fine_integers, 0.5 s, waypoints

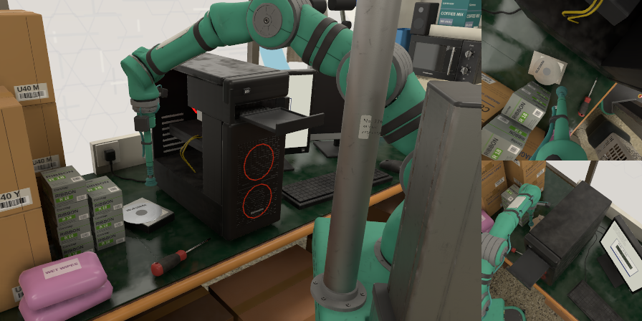R 342 623 152, 0 0 -100, 0 -100 0, 40. Camera -611 262 646, 91 11 -39, 13 -99 2
34237,62252,15241,31409,-54,49,4000

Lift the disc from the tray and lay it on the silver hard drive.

done
